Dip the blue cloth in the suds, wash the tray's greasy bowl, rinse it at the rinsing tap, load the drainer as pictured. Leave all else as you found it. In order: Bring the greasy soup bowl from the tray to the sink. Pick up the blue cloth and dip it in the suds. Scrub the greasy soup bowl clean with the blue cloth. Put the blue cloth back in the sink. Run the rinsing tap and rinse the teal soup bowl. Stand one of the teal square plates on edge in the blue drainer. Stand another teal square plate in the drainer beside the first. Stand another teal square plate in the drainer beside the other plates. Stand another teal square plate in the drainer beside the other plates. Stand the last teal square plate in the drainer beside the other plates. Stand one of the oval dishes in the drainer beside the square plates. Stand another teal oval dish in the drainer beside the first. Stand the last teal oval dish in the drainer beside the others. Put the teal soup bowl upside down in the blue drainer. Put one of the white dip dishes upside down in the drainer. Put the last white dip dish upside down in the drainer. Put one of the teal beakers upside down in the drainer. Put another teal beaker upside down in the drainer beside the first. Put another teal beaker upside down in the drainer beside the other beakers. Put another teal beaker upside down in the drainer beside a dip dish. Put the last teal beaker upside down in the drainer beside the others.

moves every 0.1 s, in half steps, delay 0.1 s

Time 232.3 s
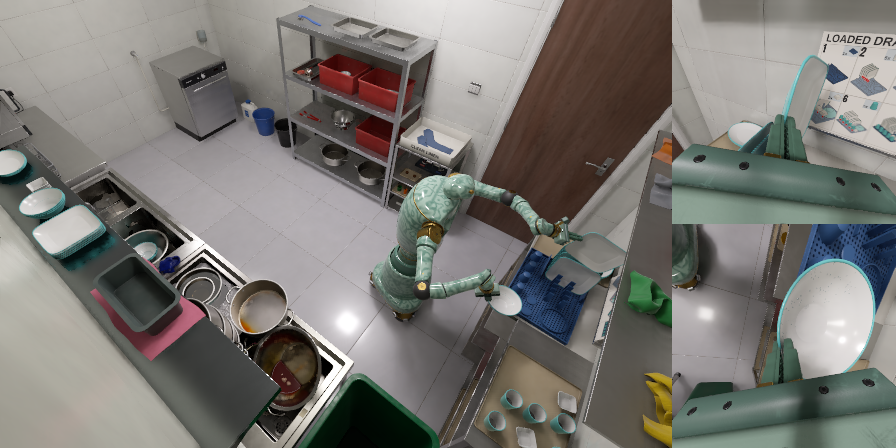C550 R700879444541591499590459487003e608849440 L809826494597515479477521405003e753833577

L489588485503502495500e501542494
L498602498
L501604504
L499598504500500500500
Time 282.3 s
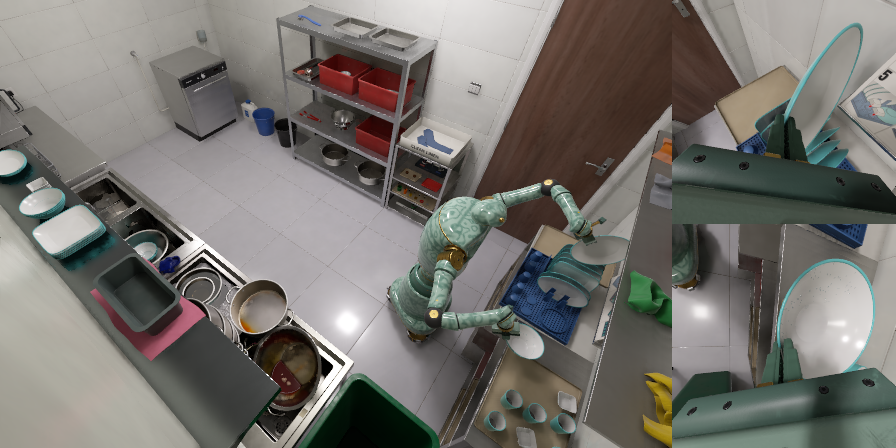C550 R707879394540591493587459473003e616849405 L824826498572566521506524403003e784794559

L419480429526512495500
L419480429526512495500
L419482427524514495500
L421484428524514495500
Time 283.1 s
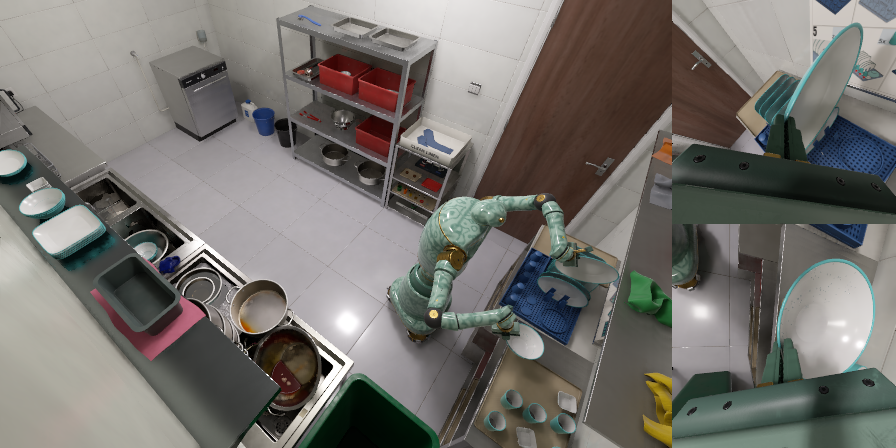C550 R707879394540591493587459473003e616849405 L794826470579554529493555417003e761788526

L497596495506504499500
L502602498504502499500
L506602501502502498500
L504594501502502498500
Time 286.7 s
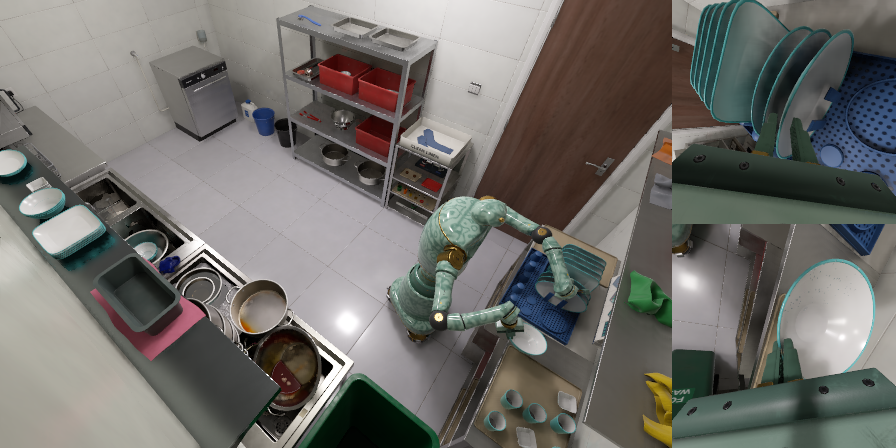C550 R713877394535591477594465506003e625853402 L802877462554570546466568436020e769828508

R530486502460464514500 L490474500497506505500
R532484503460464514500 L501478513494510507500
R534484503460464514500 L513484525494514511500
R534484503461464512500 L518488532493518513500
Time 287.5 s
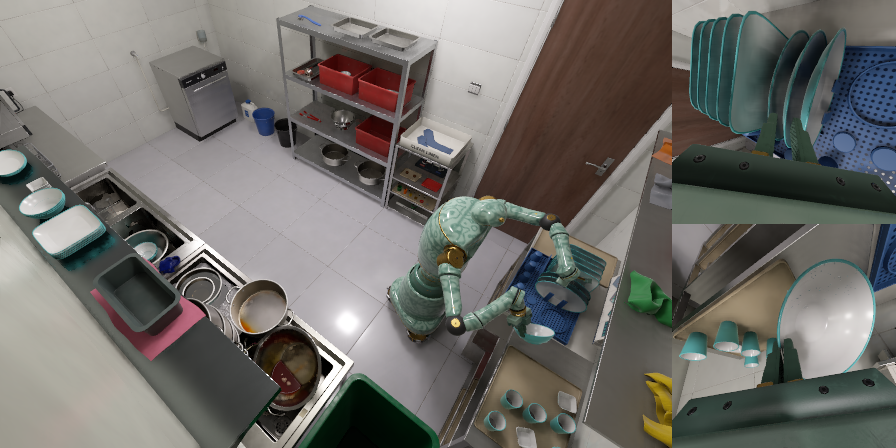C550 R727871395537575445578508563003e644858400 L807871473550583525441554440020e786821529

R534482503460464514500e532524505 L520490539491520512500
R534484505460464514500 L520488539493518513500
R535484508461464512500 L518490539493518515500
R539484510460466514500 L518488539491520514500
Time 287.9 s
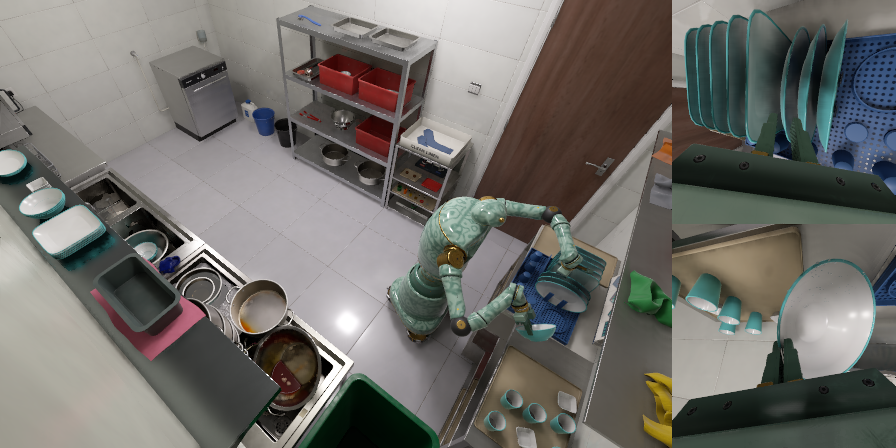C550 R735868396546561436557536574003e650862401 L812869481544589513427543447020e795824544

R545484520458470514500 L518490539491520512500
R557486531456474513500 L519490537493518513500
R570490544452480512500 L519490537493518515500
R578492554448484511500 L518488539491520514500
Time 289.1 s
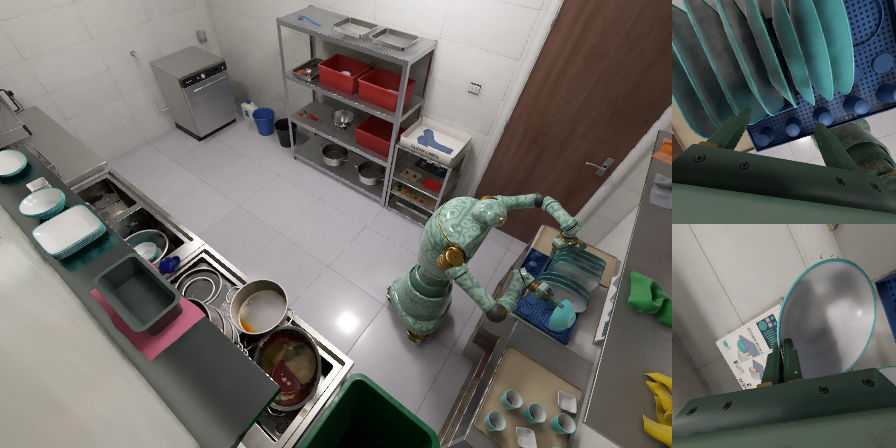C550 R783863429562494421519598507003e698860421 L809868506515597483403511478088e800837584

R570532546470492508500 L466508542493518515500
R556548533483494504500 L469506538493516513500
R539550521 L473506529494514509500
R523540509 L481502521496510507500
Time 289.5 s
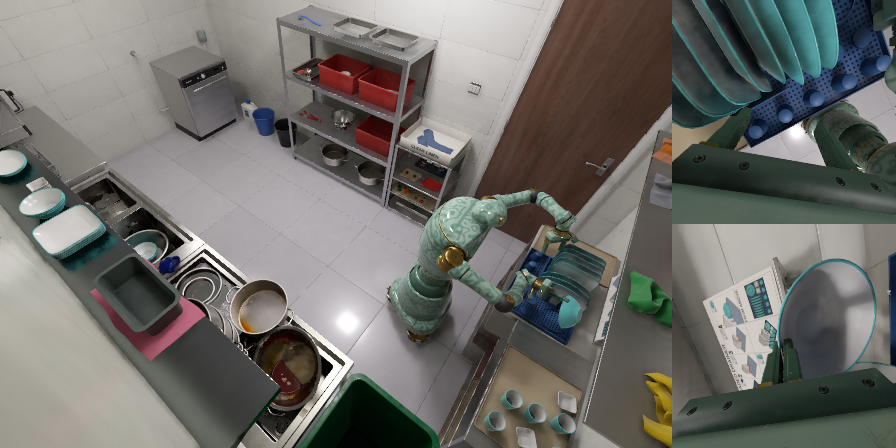C550 R796872437565484426515598492003e708861431 L803870514505597476401502489088e797840595

R510522502 L490500510
hold
R498500500500500500500
hold
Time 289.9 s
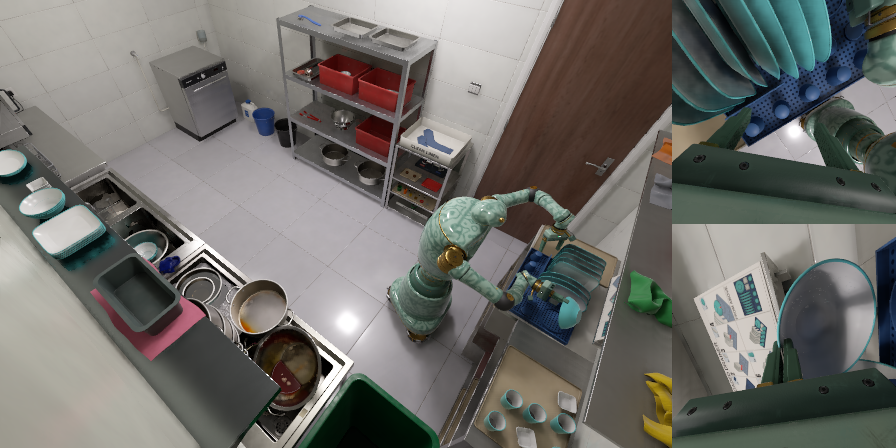C550 R797875437566485426515599493003e708862433 L802870515502597476400500491088e797840596

hold
hold
hold
R498498498
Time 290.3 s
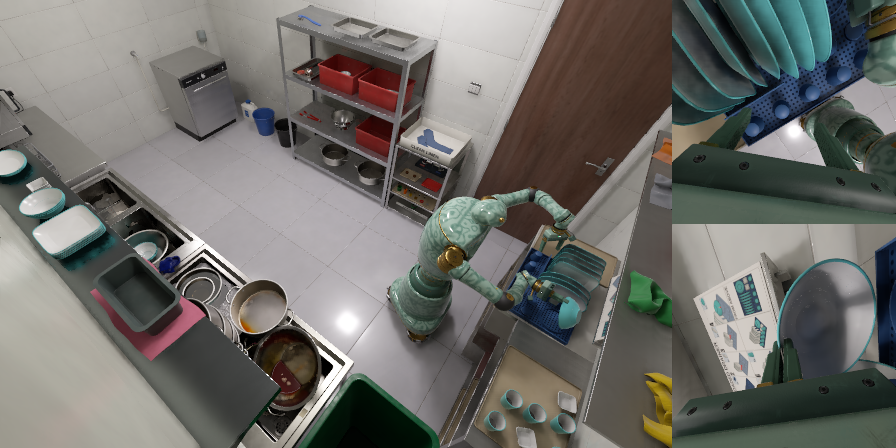C550 R797875437566485426515599493003e708862433 L802870515502597476400500491088e797840596

hold
hold
hold
R503504497
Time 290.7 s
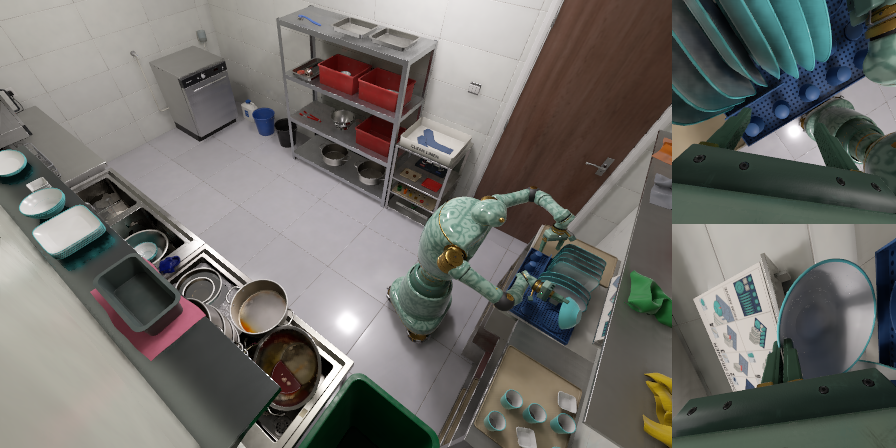C550 R797875436566485426515599493003e708862432 L802870515502597476400500491088e797840596

R508510491
R511518486498500498500
R514524483e508500512
R514528483
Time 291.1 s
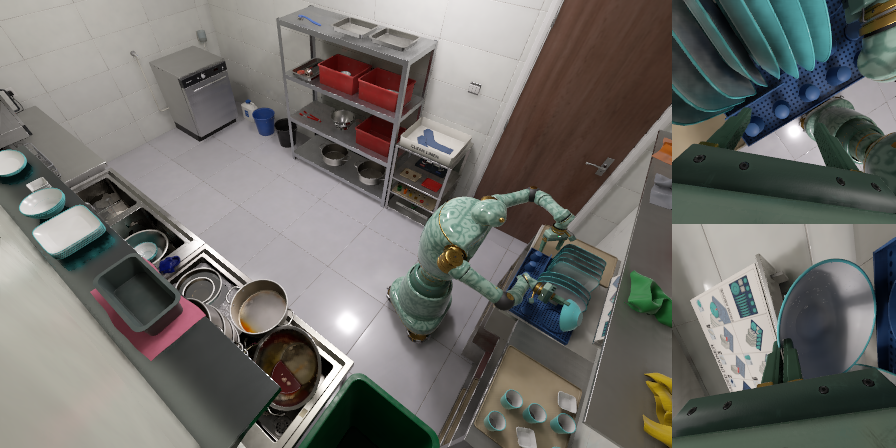C550 R800879433565483426516598492003e709862434 L802870515502597476400500491088e797840596

R511526486498500498500
R506522493
R502516498
R500510500
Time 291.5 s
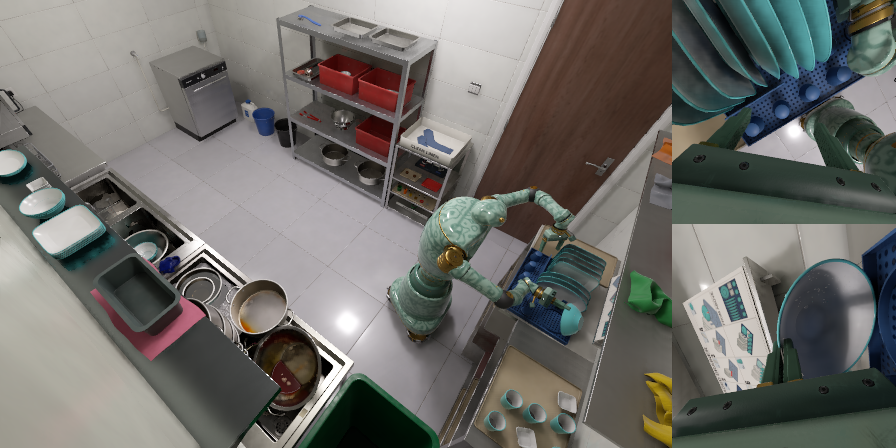C550 R802884432565483426516598492003e710864436 L802870515502597476400500491088e797840596

R498506500500500500511
hold
hold
hold
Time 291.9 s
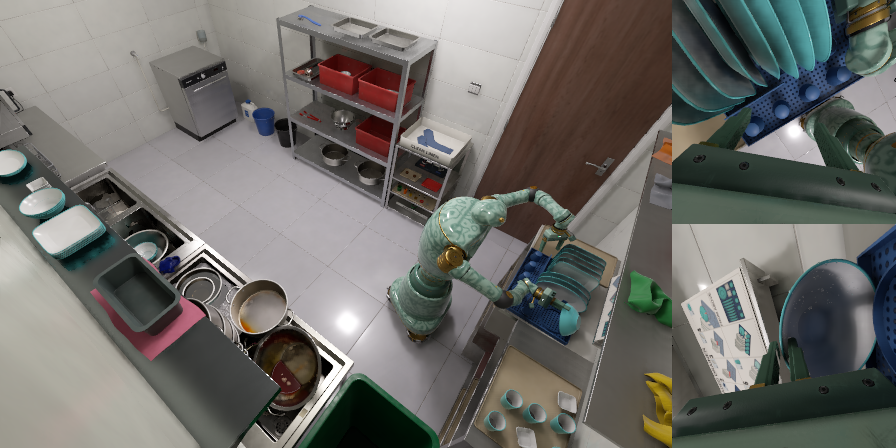C550 R802885431565483426516598492014e710865437 L802870515502597476400500491088e797840596

R498500502500500500512
R497500503501500504500
R497500503504498509500
R495500505505496513500
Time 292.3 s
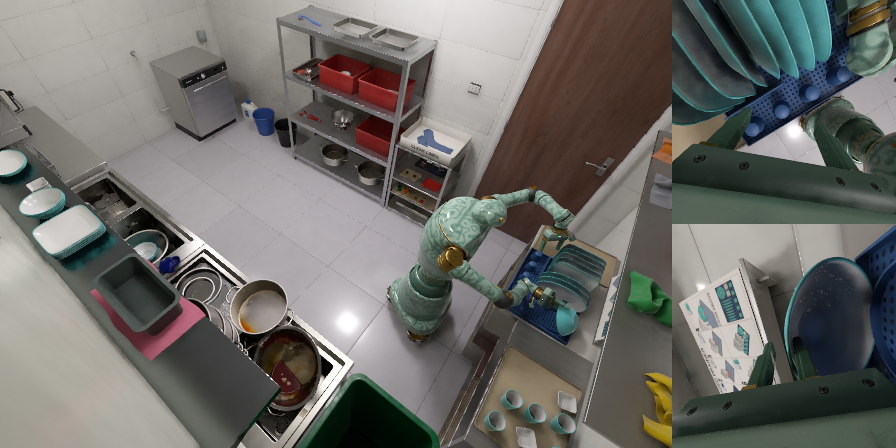C550 R801885432566486426513599493026e710864436 L802870515502597476400500491088e797840596

R492502507508496518500
R492502510510498519500
R492504510511498517510e497482487
R492508510513498515500e498484489
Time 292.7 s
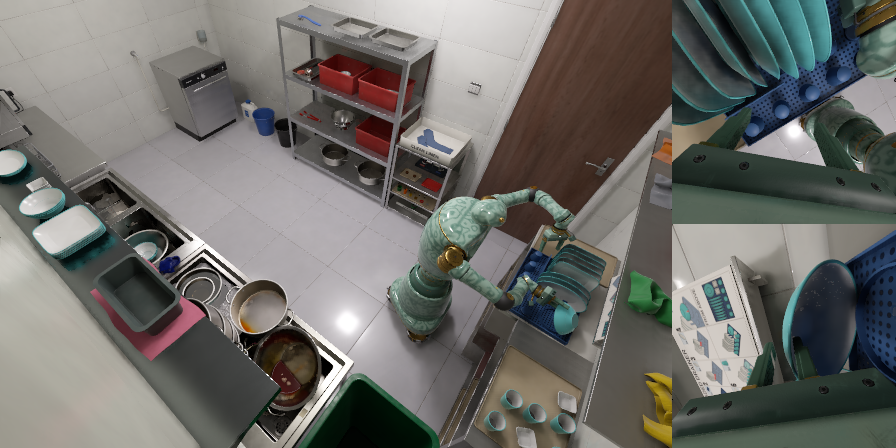C550 R800886434569501428499600501036e708861432 L802870515502597476400500491088e797840596

R490510508513500515510
R490512508514502513500
R490512508514500513509
R492512509514500513500
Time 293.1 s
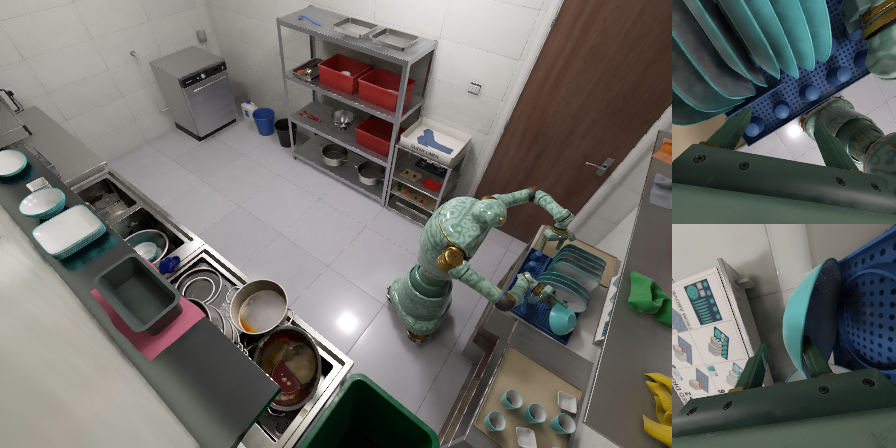C550 R798889435568514428490599510056e708860431 L802870515502597476400500491088e797840596

R492512509514500513511
R492514507515500514500
R493514505517500516511
R493516505517500516500
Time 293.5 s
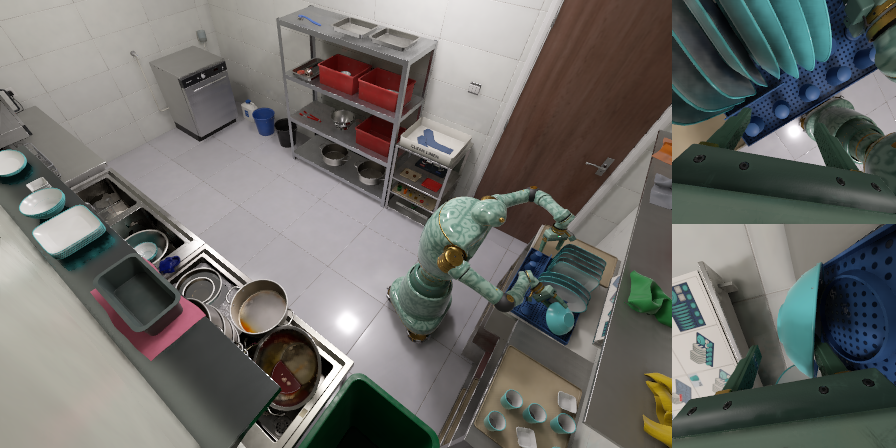C550 R797893437566531431478595523078e707859429 L802870515502597476400500491088e797840596

R494516507517500516509e501490496
R494516507517502516500e502490498
R495516505515500516509e500494498
R493518505515500514500e498496498
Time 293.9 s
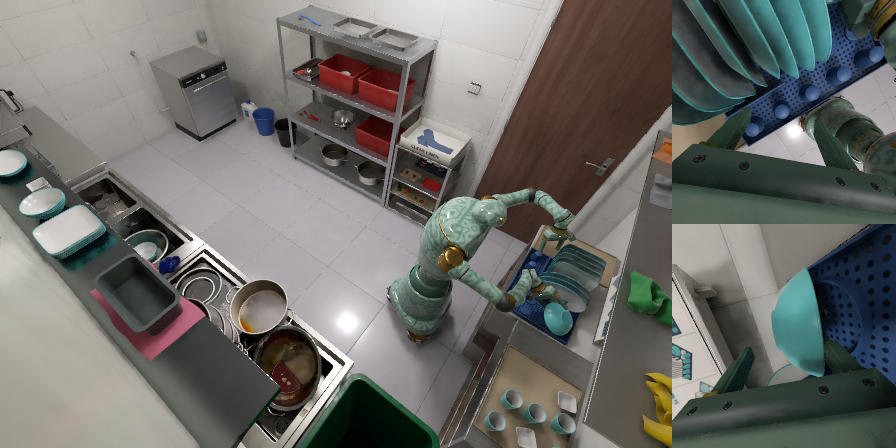C550 R796896438562545435469589532096e707858429 L802870515502597476400500491088e797840596

R493518505515500514508
R495518505515500514500
R495520505514500513503
R495522505514500513500
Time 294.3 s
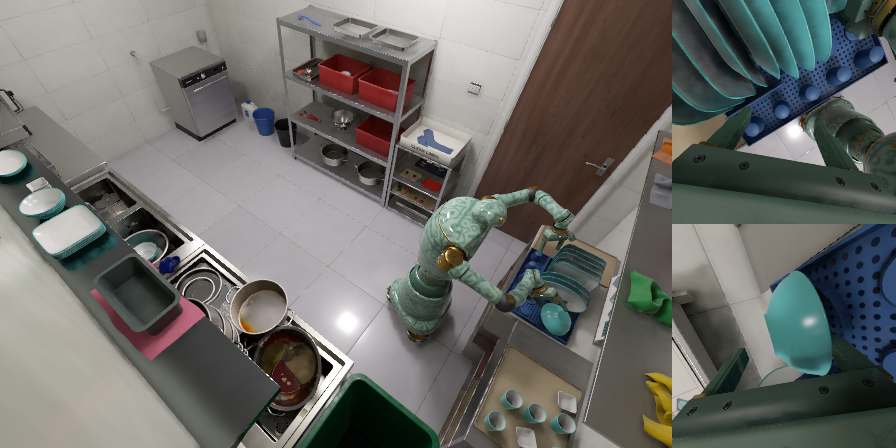C550 R795901439556559441460581543107e707858428 L802870515502597476400500491088e797840596

R495522505512500513500
R495524505512500513500
R495524505512500511503
R493518505510500508500
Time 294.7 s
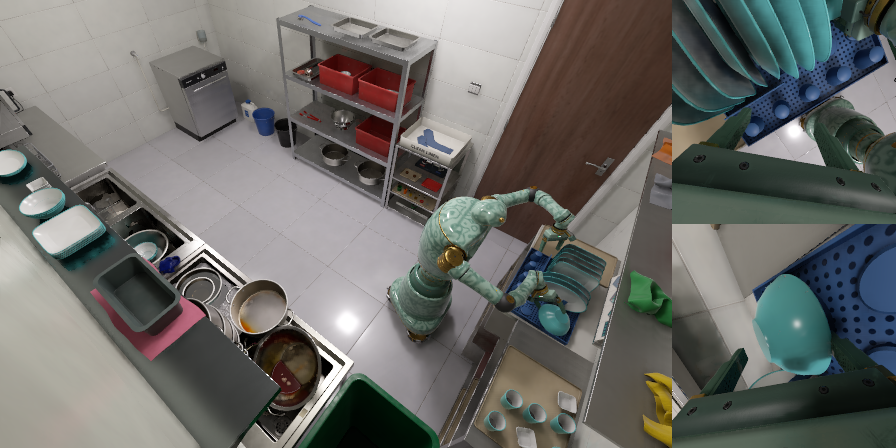C550 R794906440551567446454574549110e707859429 L802870515502597476400500491088e797840596

R490514508507500506500
R487508512503500505500
R486502515502500502500
R486498515
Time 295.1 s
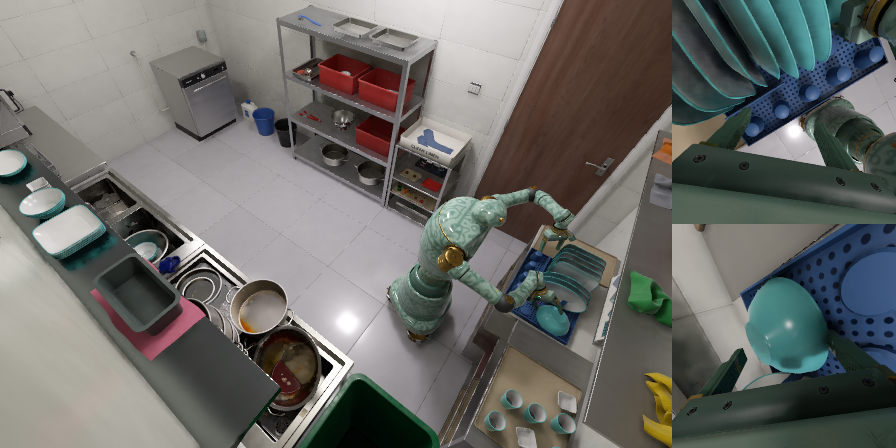C550 R791908442549571449451571551110e706860429 L802870515502597476400500491088e797840596

R485498513
R487500512
R492500509
hold
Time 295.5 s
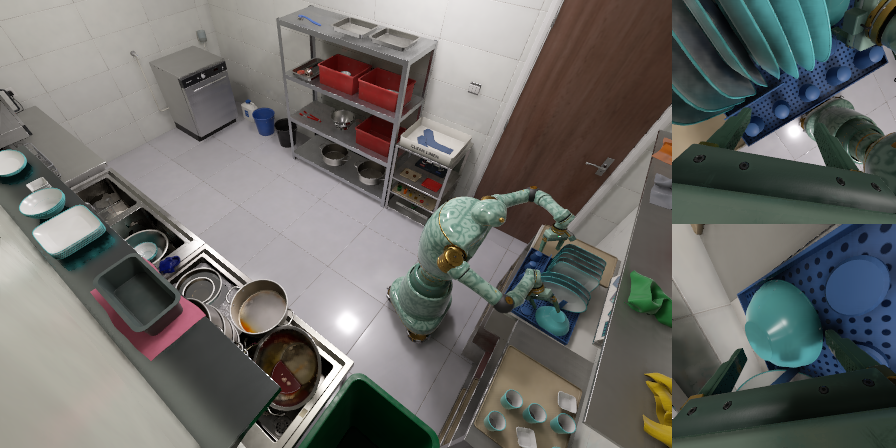C550 R789908444549571449451571551110e706860429 L802870515502597476400500491088e797840596

hold
hold
R492486507
R483470511
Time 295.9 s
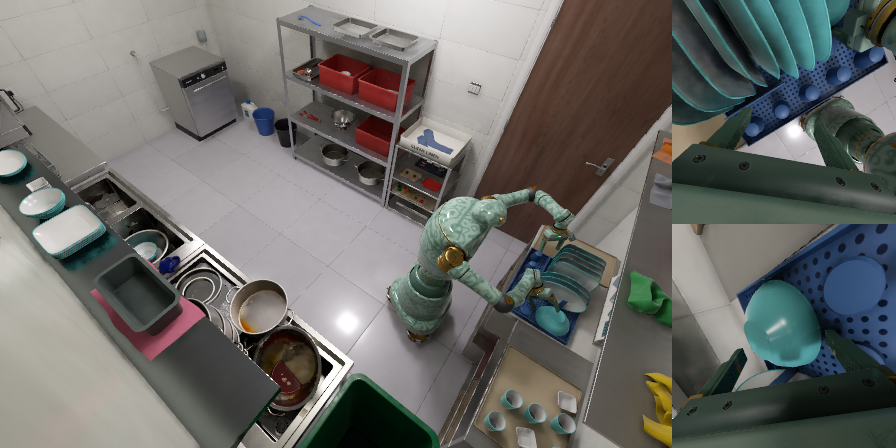C550 R788906445549571449451571551110e706860428 L802870515502597476400500491088e797840596

R473444511e496468483
R463422508500500500486e493454476
R459404501e487444473
R460400494
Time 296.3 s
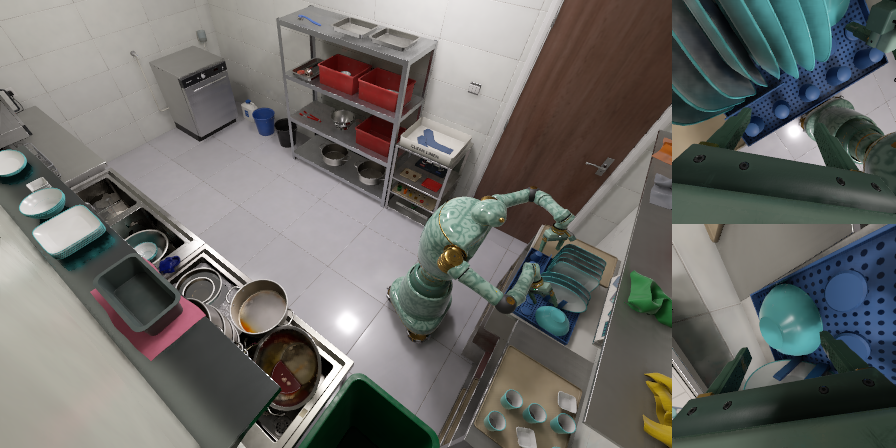C550 R782892447549571449451571551096e704851423 L802870515502597476400500491088e797840596

R469418491
R479446493
R491470496
hold
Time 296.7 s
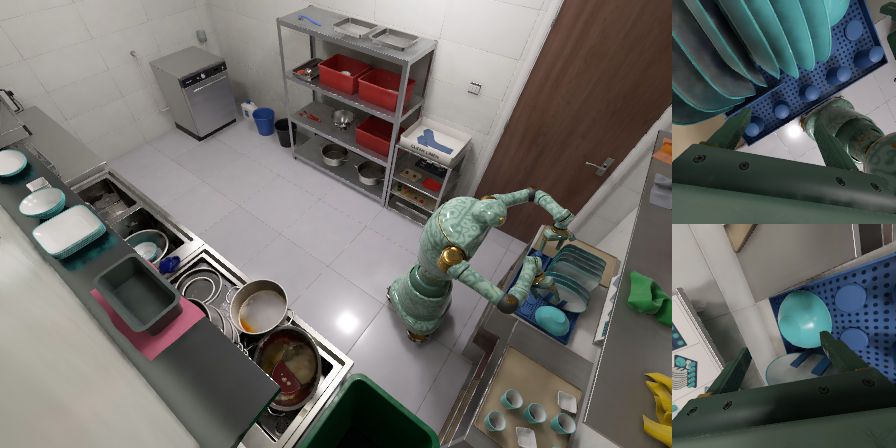C550 R777879445549571449451571551096e701843420 L802870515502597476400500491088e797840596

R498498500500502500500
hold
hold
hold
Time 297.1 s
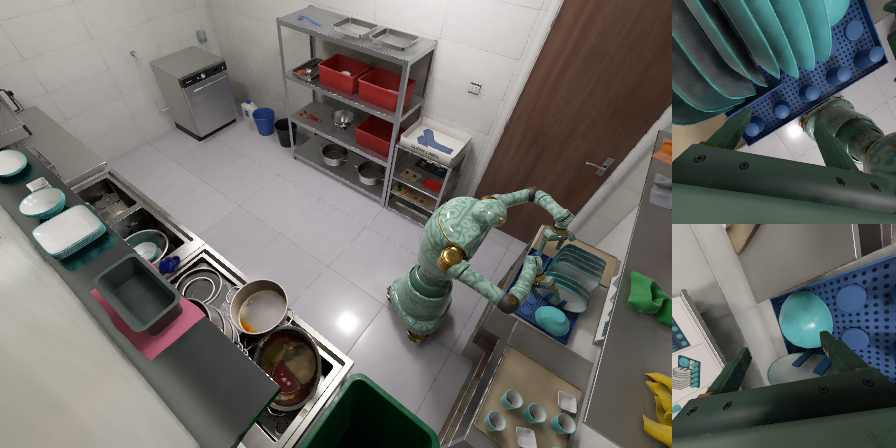C550 R777879445549571449451571551096e701843420 L802870515502597476400500491088e797840596

B500498502
B499490507
B499480514
B498469521
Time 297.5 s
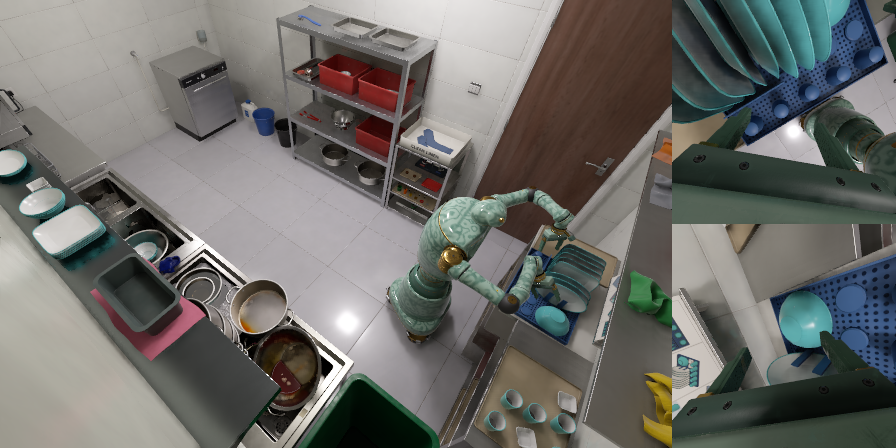C550 R776879445550571450450571550096e701843418 L800870515502597476401500489088e793840596

B498460528
B498452534
B498445539
B498441542
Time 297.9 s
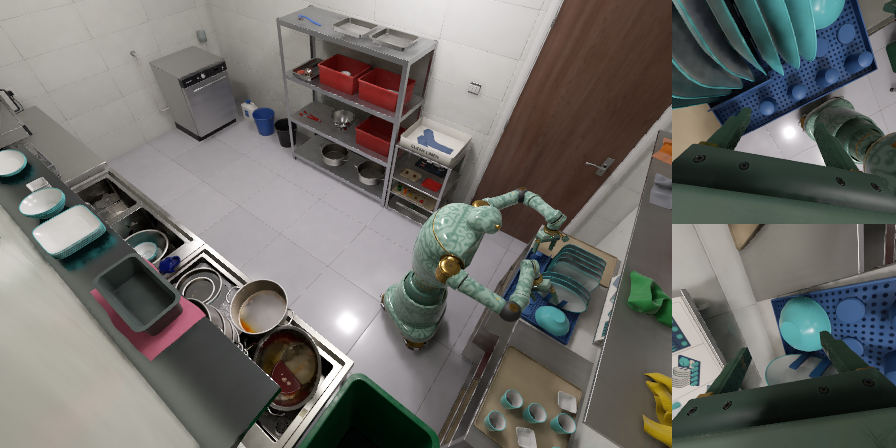C550 R771879440555571455445571544096e700843407 L786870512505597476402500478088e774840593

B498437544
B497436544
B497437544
B498441541
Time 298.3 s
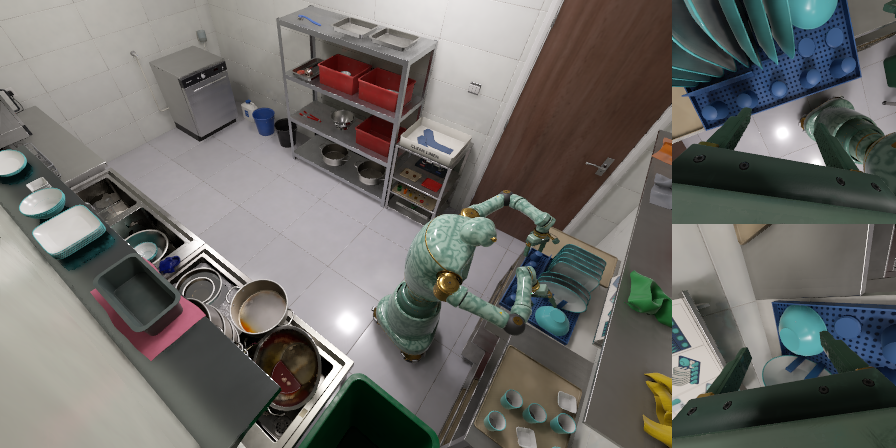C550 R766879434560571462440571538096e699843391 L773870507508597477406500467088e748840585

B498446538
B498452534
B498460528
B498470521
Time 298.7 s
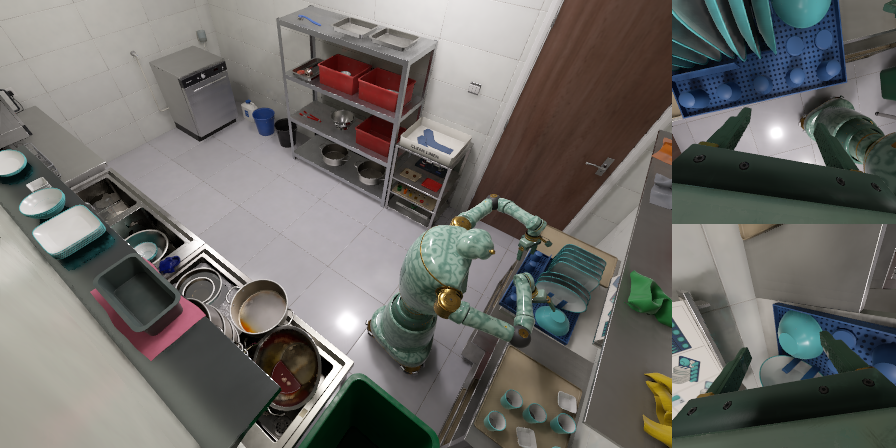C550 R763879429563571468437571532096e701843380 L762870502510597478409500458088e730840578

B498480514
hold
hold
hold
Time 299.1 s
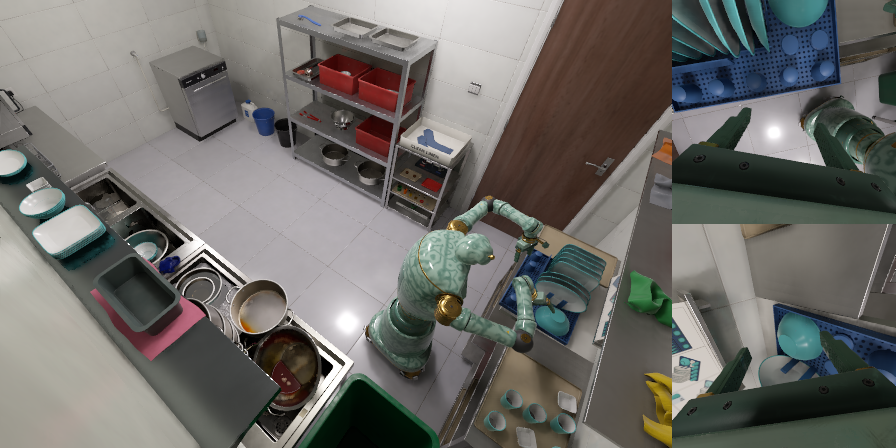C550 R762879428564571470436571530096e701843377 L760870501511597478411500455088e725840575

hold
hold
R501498486496494501500
R502496470491488504500
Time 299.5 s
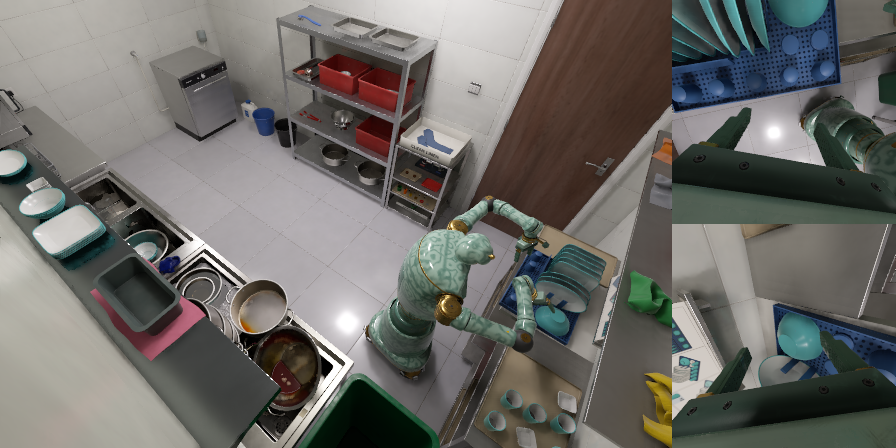C550 R762879427564571470435571528096e701843376 L760870501511597478411500455088e725840575

R504494446486480509500
R506490426481474512500
R509490412476470515500
R510490408474466515500
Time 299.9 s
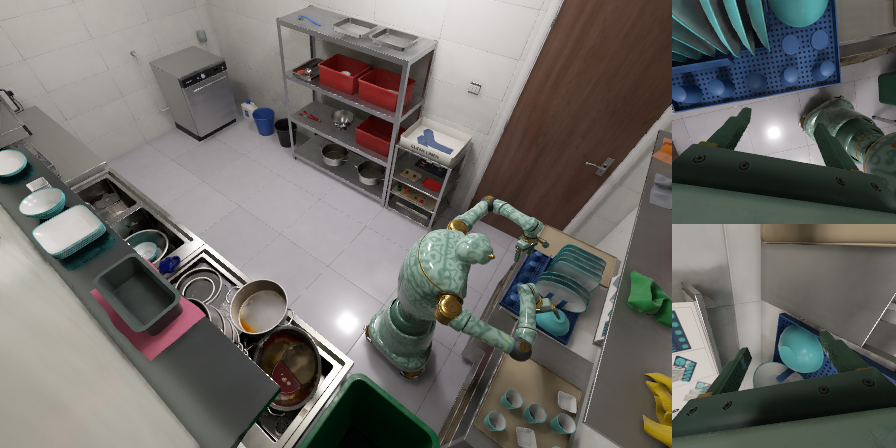C550 R764878412563572472426567506096e694844365 L760870501511597478411500455088e725840576

R508490406472464516500
R508488404472466516500
R508490404474466515500
R508494406474464515500
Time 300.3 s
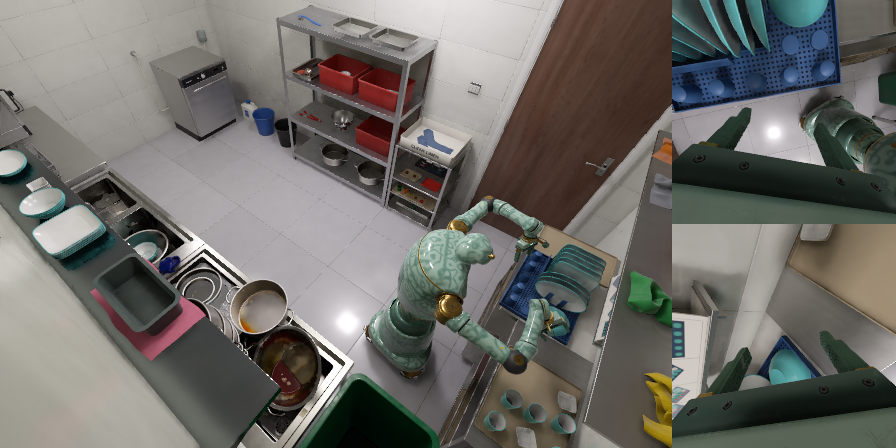C550 R766876392562574474422556474096e684844353 L760870501511597478411500455088e725840576

R508500404472464515500
R508508404472466516500
R506516405472466516500
R506522405474464515500
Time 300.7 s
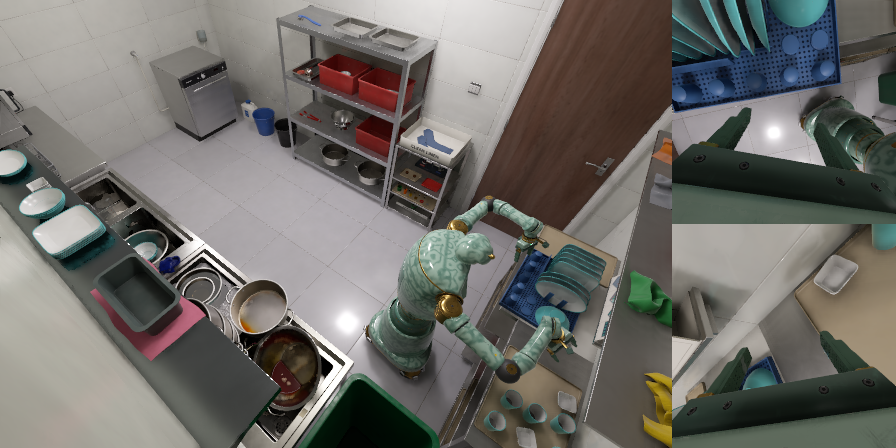C550 R768878369560576474428536441096e675845346 L760870501511597478411500455088e725840576

R506526403474464515500
R508526404472464515500
R508524406472464515500
R508526406472466515500
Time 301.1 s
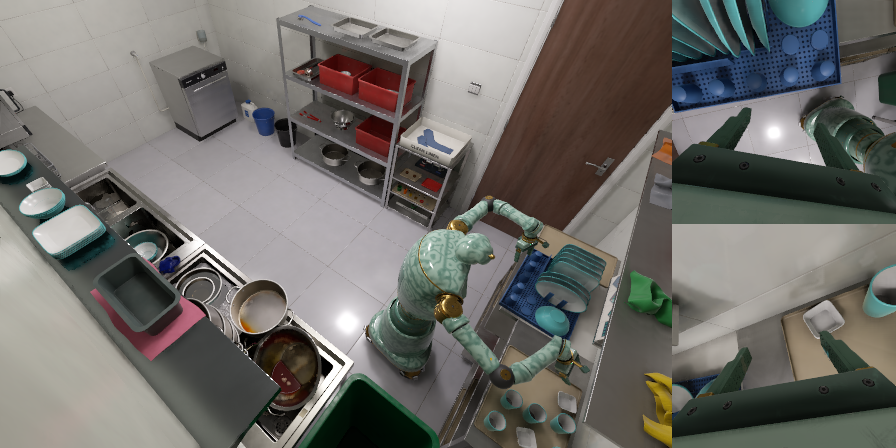C550 R770884348558578475444515419096e670847342 L760870501511597478411500455088e725840576

R508536414477470513500
R510546426481474512500
R511562449486482507500
R513570468491490502500
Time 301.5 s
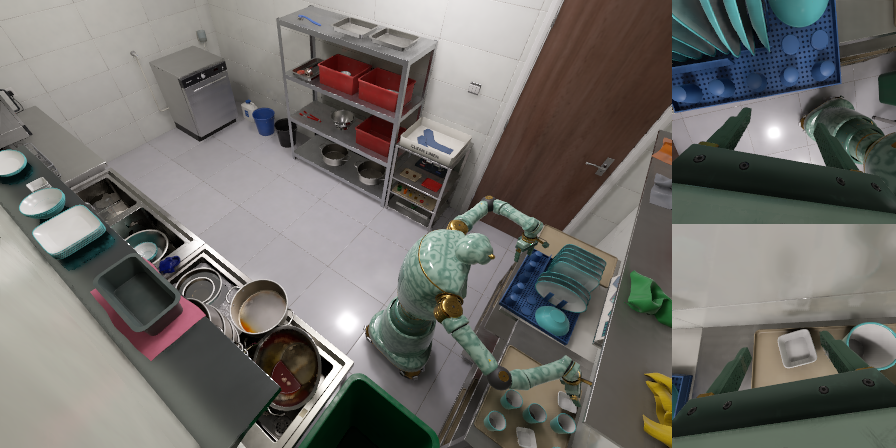C550 R773895334556579474457501410096e669851342 L760870501511597478411500455088e725840576

R509562486
R508542493
R504520501
R500506502
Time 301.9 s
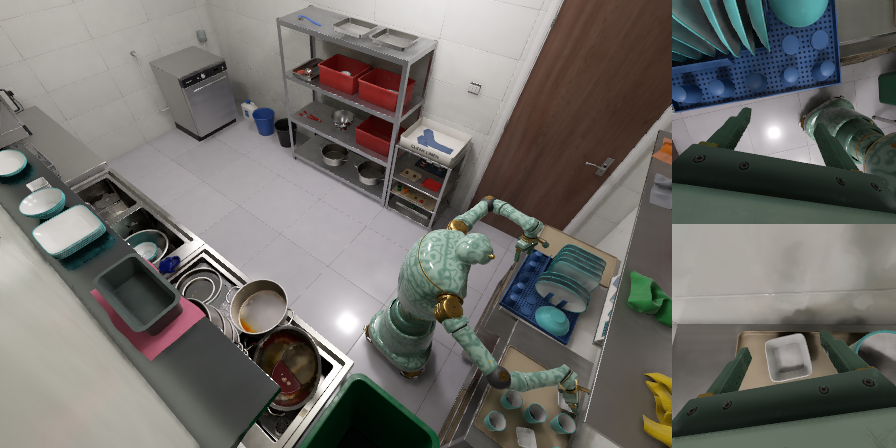C550 R774903332556578474458500409096e671855344 L760870501511597478411500455088e726840576

hold
hold
hold
hold
